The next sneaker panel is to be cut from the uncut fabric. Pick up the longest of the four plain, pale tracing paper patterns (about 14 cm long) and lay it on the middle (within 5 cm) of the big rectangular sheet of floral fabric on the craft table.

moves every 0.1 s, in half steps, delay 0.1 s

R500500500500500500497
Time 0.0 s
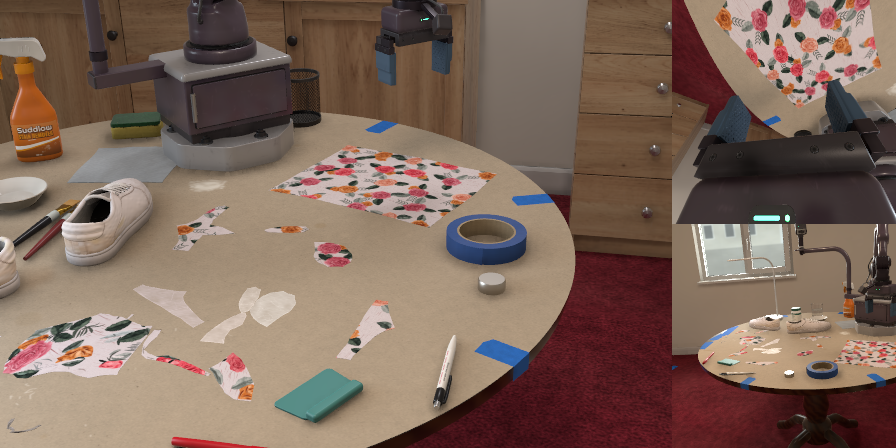C525 R529600604500600500414500449094e480500629

R490502489500504500500
R474506470500510500495
R456508448500520500500
R442510430500526500496
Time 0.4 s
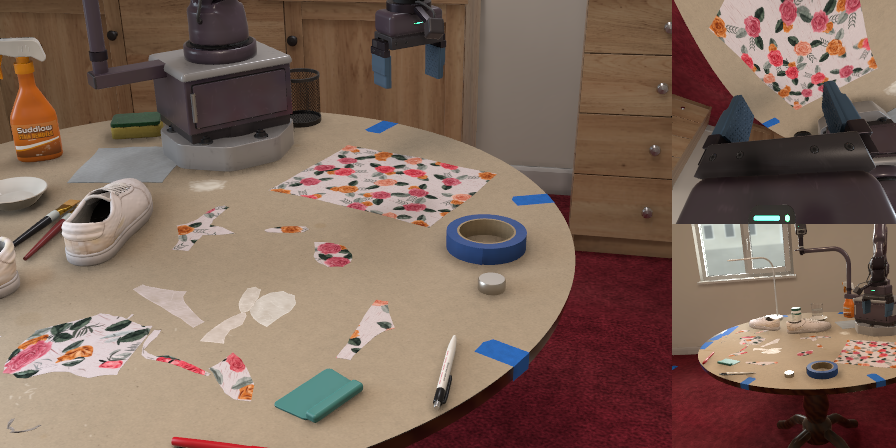C525 R525601600500600500411500454086e479500628

R433512422500530500500
R431514421500530500495
R432514419500530500500
R432514419500530500495
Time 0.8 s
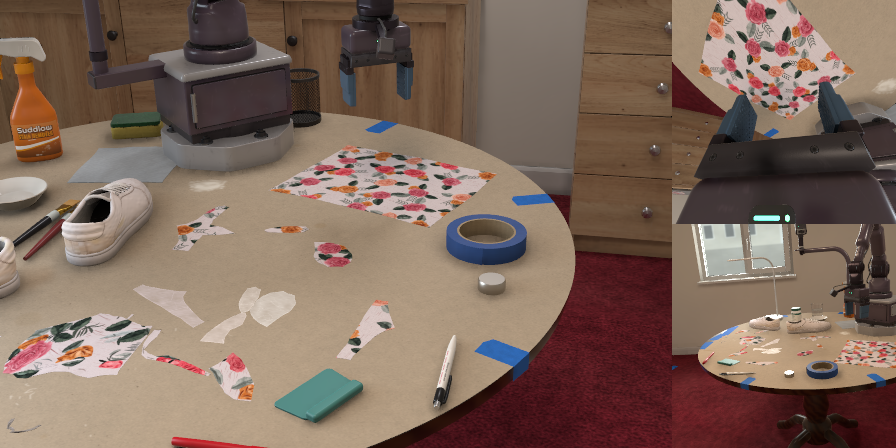C525 R509604581500600500403500477077e475500620

R430514418499530502500
R432514419499532502495
R432514419500532500500
R432514419500530500496
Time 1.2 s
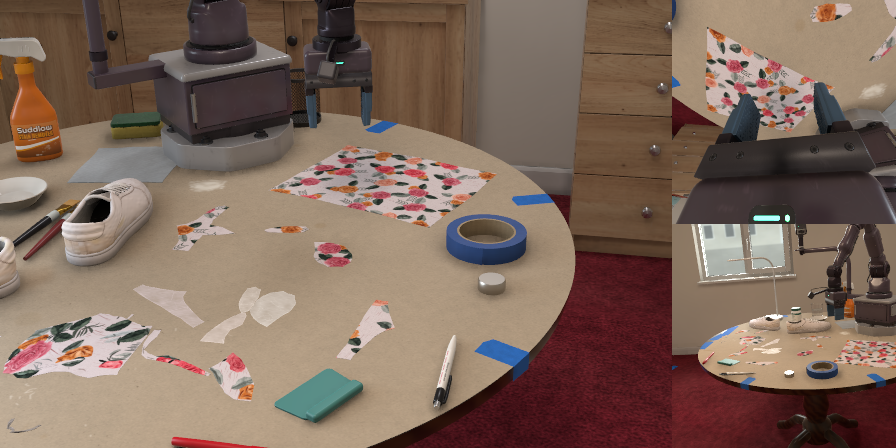C525 R497607566500600501400500497067e474503613

R432514419498530499500
R431514421498530499495
R430516420499530502500
R432518419499530502495
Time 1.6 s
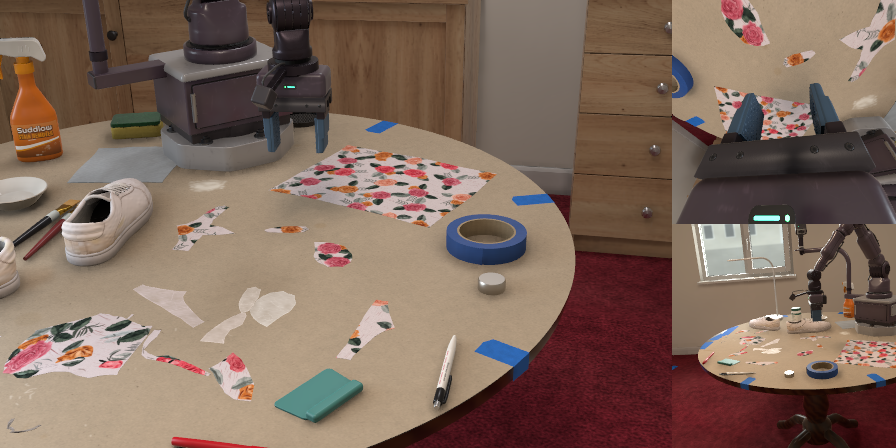C525 R480610547500600500402500522058e469510600

R432520419500530500500
R433522422500530500497
R433526422500530500500
R435530423498530499500
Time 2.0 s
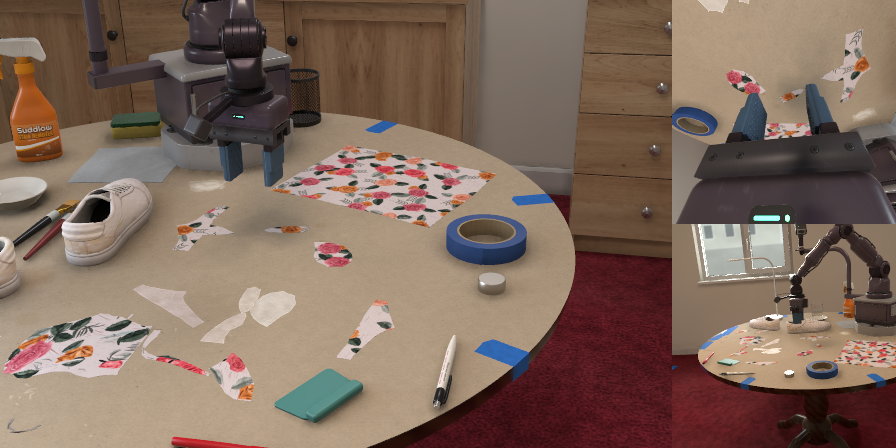C525 R467614532500600501409500541050e466517591

R435534423497530501500
R437536423497532501500
R437540423500532500500
R436542425500530500500
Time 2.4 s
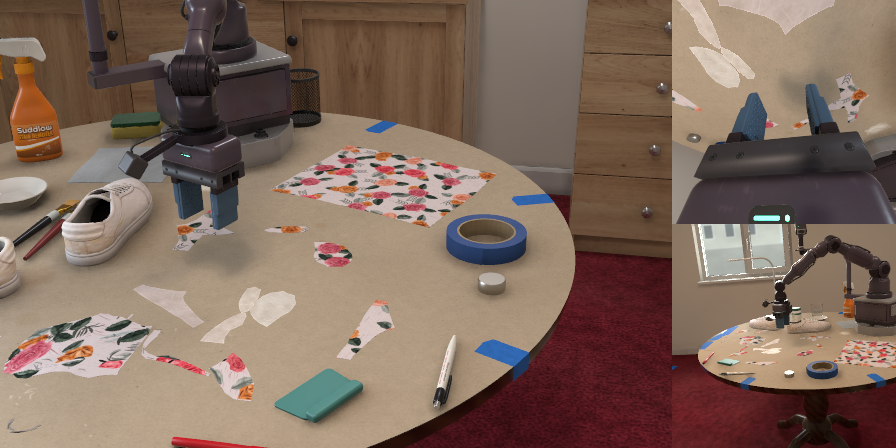C525 R453622515500600500420500560050e460531580

R446538437498526499500
R461530452498520499500
R478518472
R493506488499504502500
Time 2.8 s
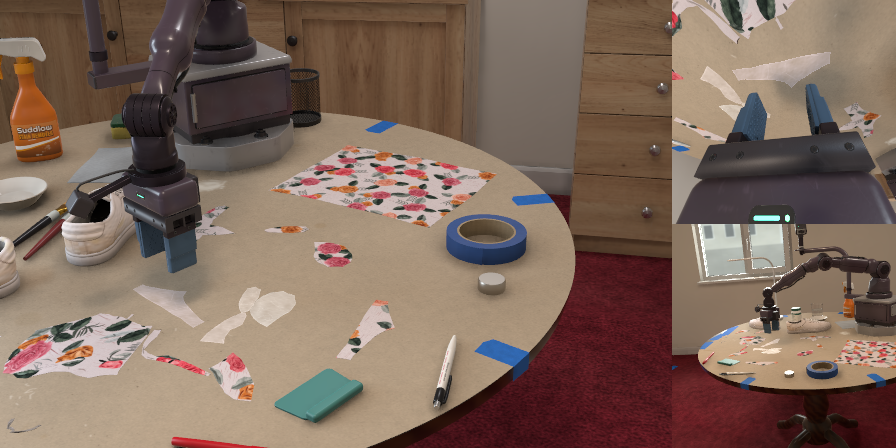C525 R443629504500600501432500573050e452549572

hold
hold
R500504500
R499524502
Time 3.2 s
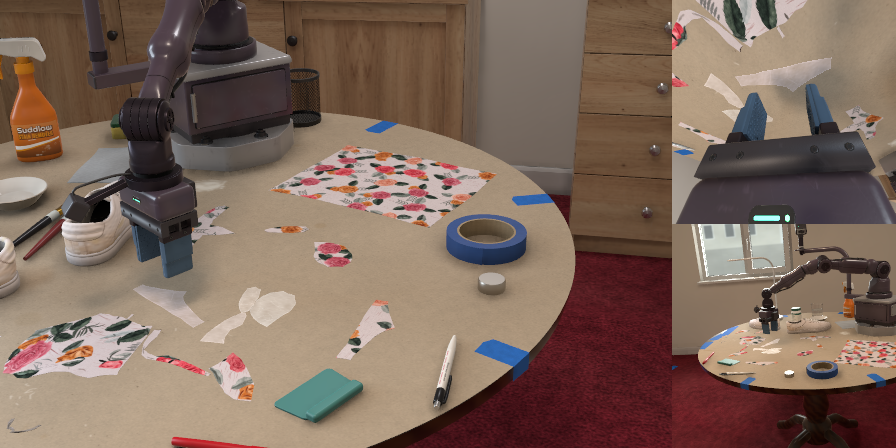C525 R442629503500600500432500574050e451552572

R499546502
R499556502
R499554502
R499540502
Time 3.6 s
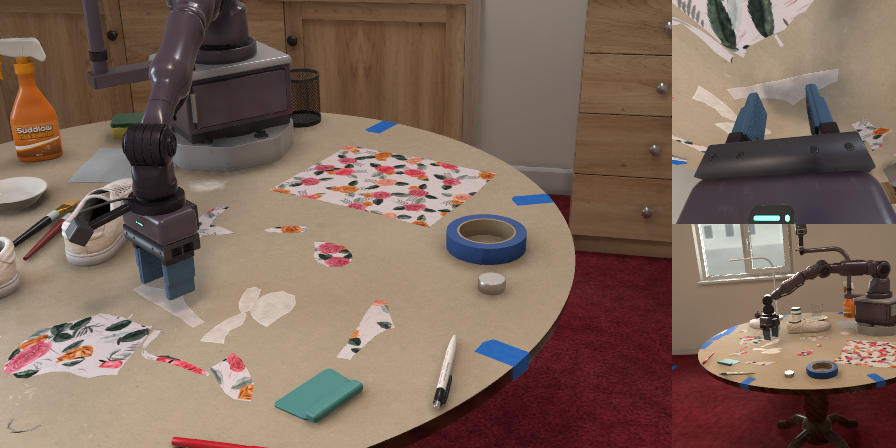C525 R442639503500600500432500574050e450557571

R500524500498500499494
R501512498
R500506500500500500491
hold
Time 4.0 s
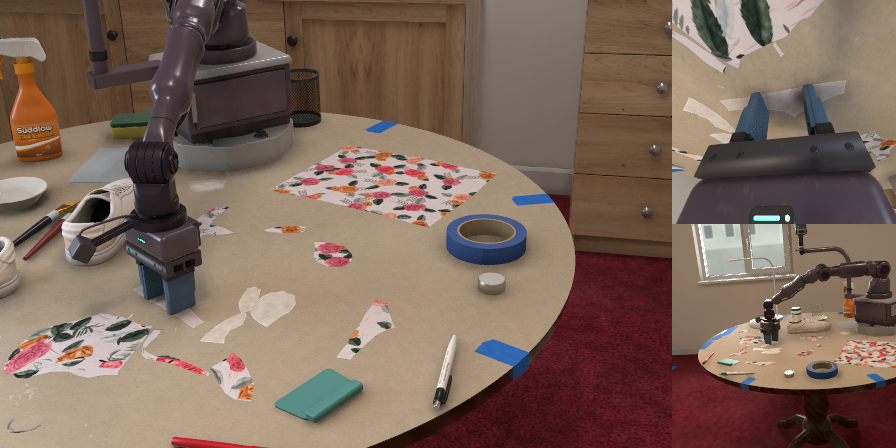C525 R442643503500600500432500574036e450562570

R499506502500500500490
hold
R501504503500500500490
R501506503500500500490
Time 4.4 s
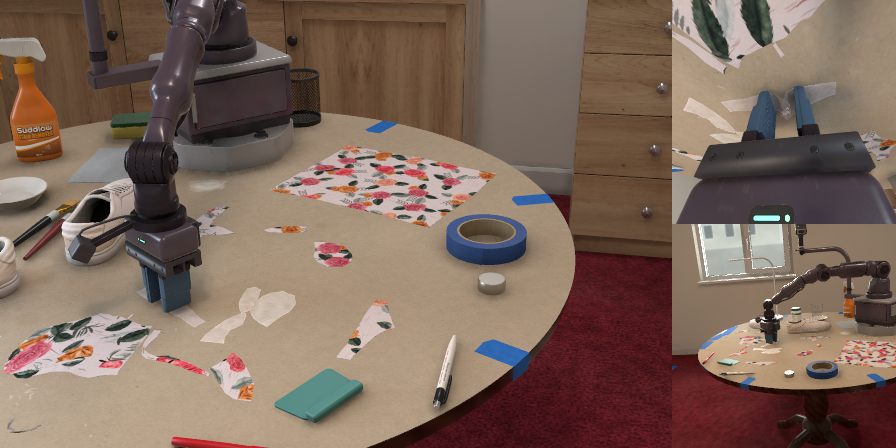C525 R442643503500600499432500574016e450562570

R501506503502500501492
R501506503502500501492
R499506502
hold
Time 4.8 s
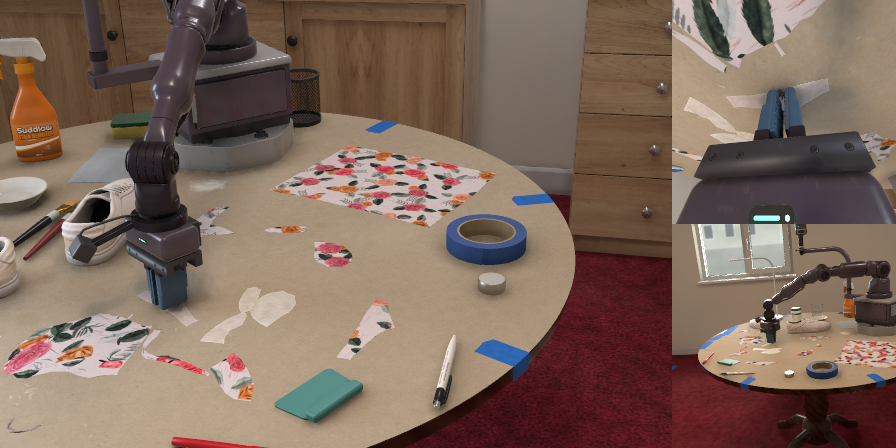C525 R442643503500600500432500574007e450562570

R498504504
R498490504500500500495
R501472503
R503450504
R504432506
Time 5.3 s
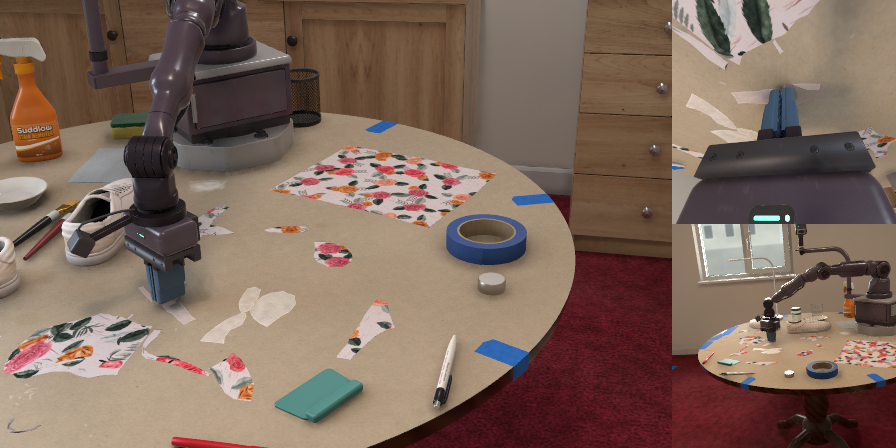C525 R442640503500600499432500574002e450559571

R508432511
R513444515
R510466511
hold
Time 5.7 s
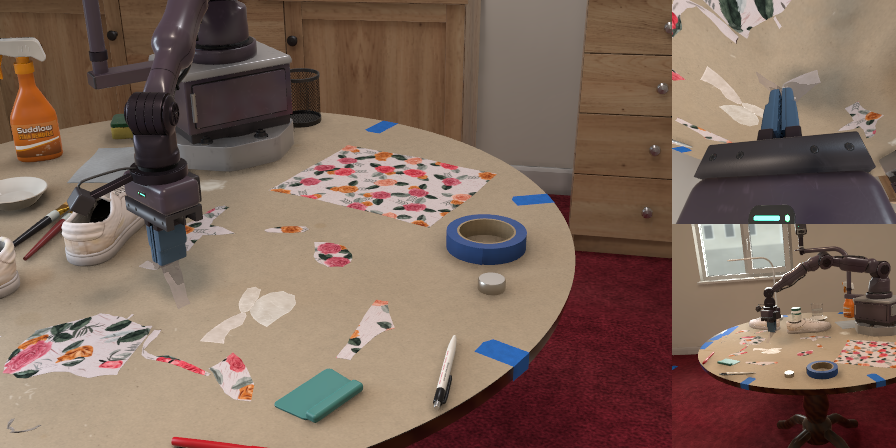C525 R444627505500600499432500574002e453546573

hold
hold
hold
R517500521
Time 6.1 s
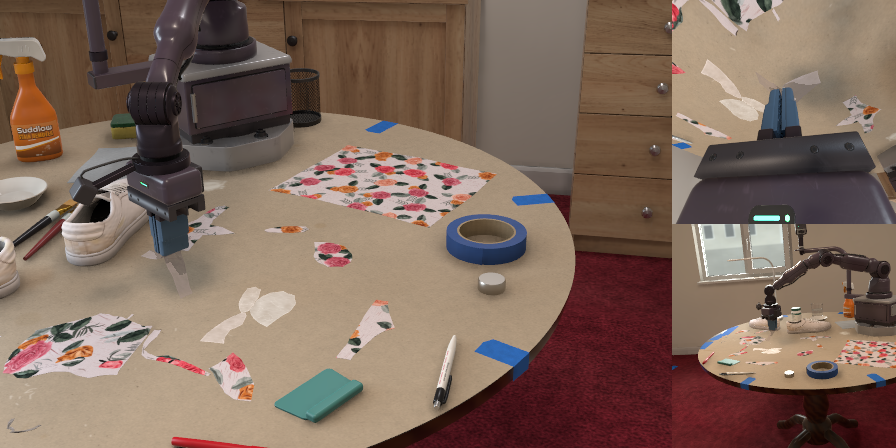C525 R444625506500600500432500574002e453545573

R534498545
R552496567
R562496580
R569496588
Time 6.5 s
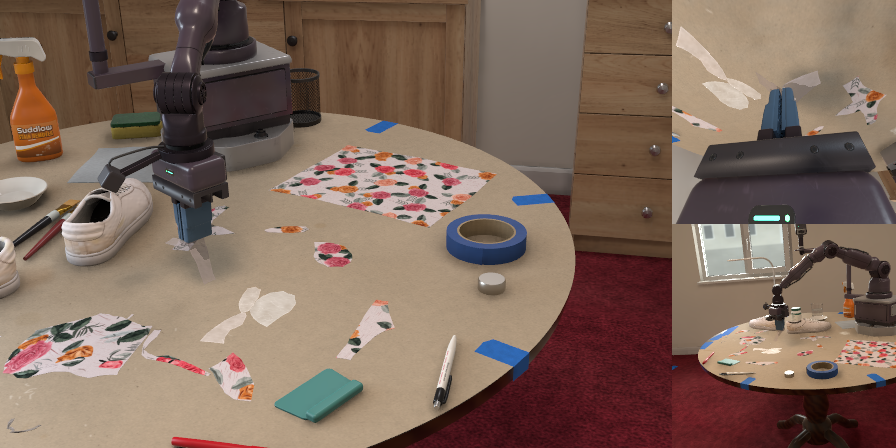C525 R454625519500600499432501574002e461532579

R570496591
R570498591503500499500
R570498591
R570496591
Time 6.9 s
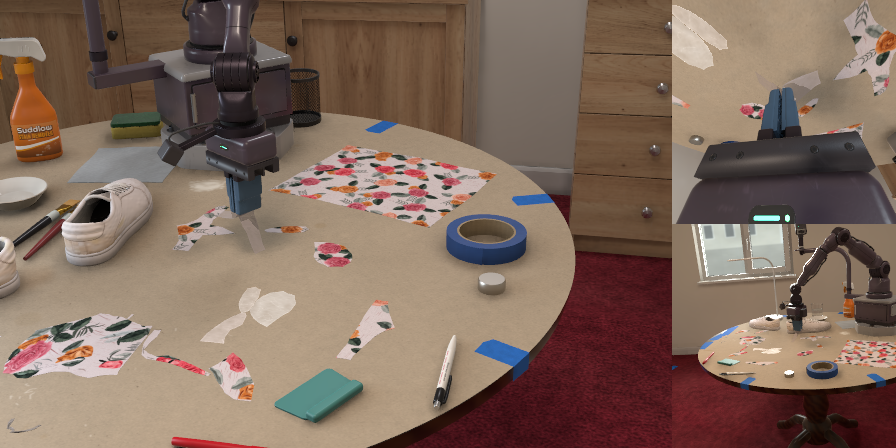C525 R469624538500600500432500574002e470521589

R571496589
R569498588
R568498590
R568498590
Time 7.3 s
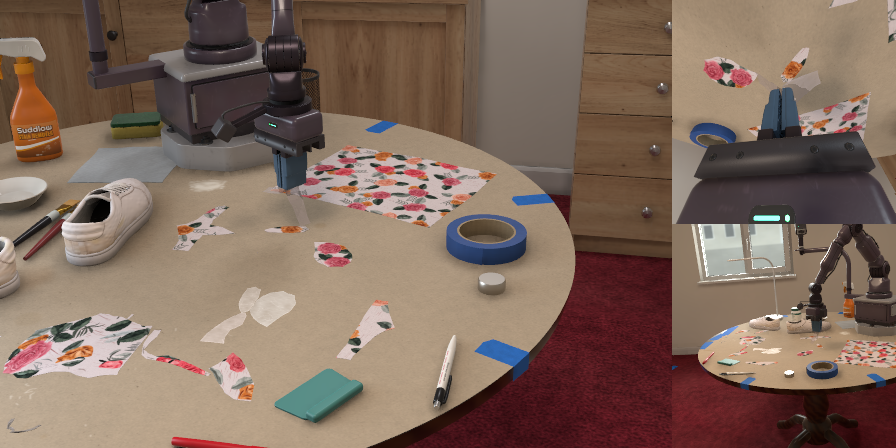C525 R482624555500600500432500574002e476515597

R571500589
R569508588
R567518587
R566532585
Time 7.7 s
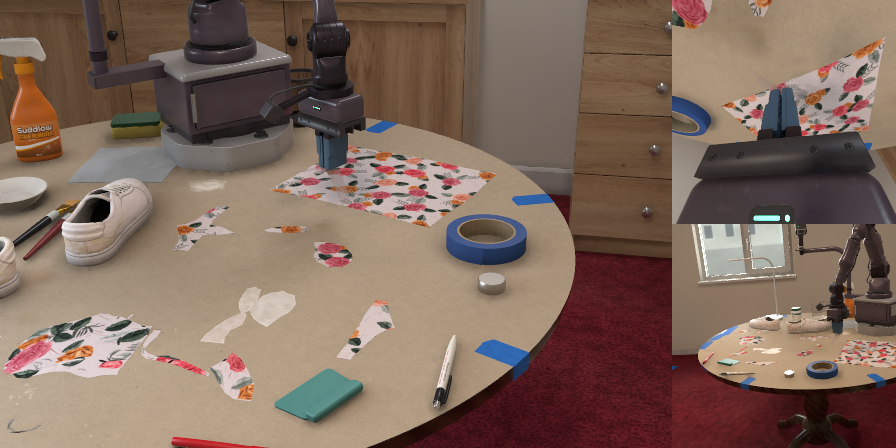C525 R497625574500600500432500574002e484511609

R563544581
R562552580
R557554576
R547544560
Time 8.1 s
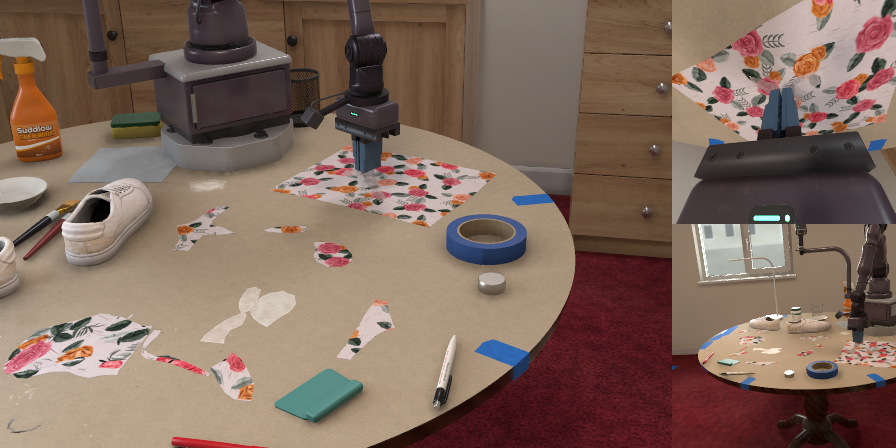C525 R512636593500600500432500574002e497518617

R531530541
R517514521
hold
R500500500
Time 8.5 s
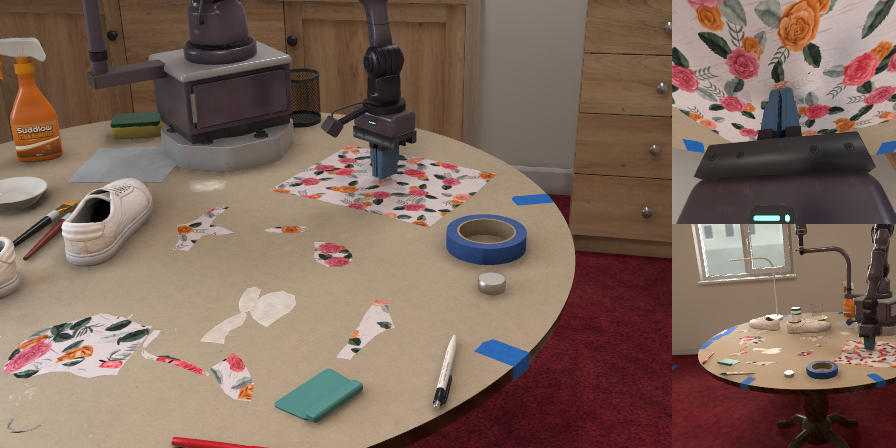C525 R516640598500600500432500574002e501521620

hold
R500500500500500500524
R500502500
R500504500500500500540
R500506500500500500525
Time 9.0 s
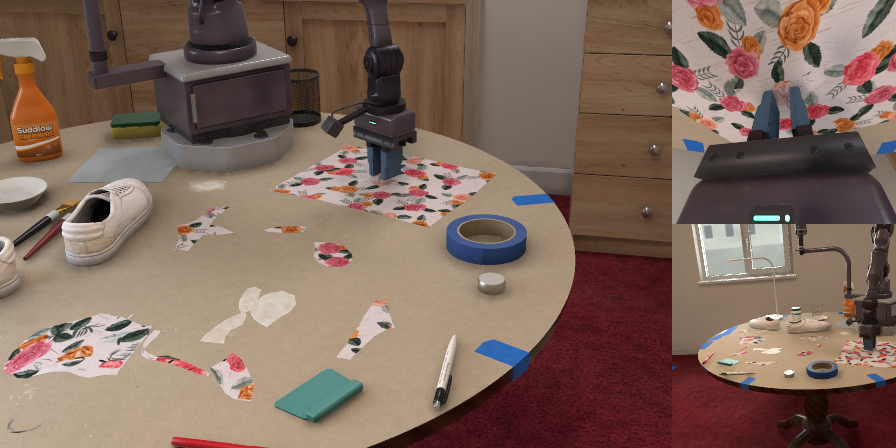C525 R516640599500600500432500574036e501521619

R500510500
R500514500
R500516500500500500514
R500512500
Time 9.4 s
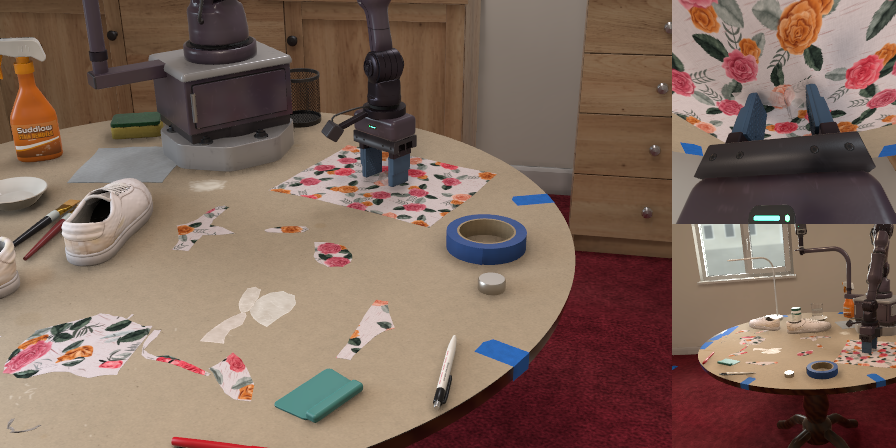C525 R516643599500600500432500574061e502523618

R500506500500500500514
hold
R497504501500500500512
hold
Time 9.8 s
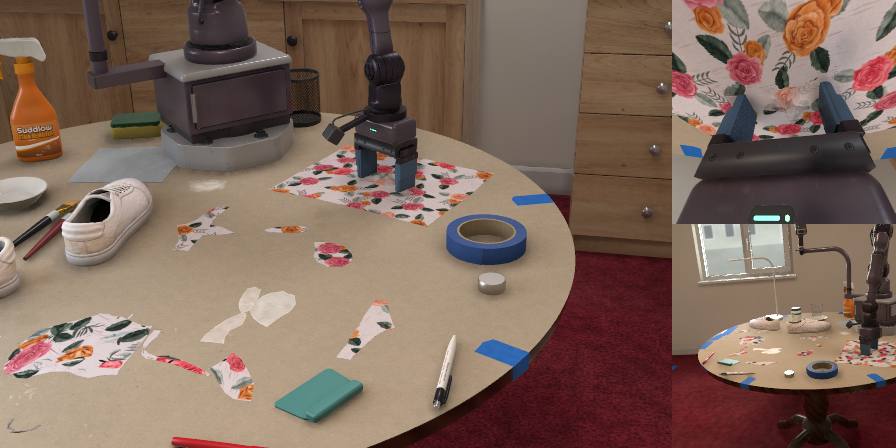C525 R517643598500600500432500574088e502523618

R499506502
hold
R499502502
R499490502
R500472500500500500504
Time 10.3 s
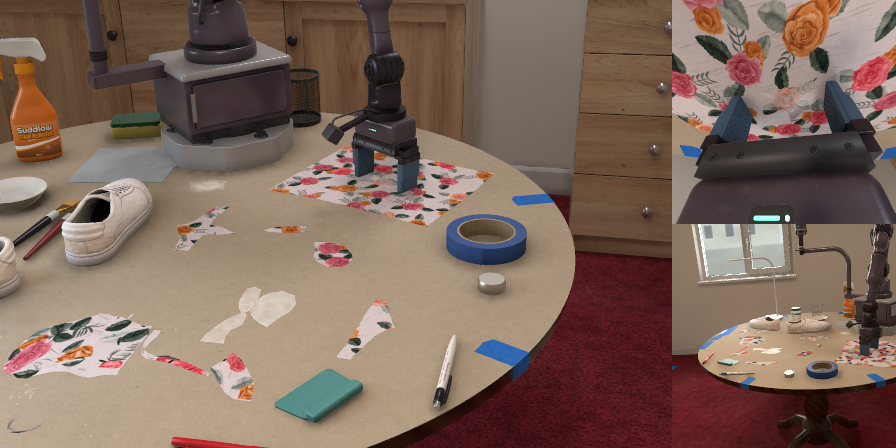C525 R516642599500600500432500574090e502523619

R500444500
R500422500
R500410500
R500412500
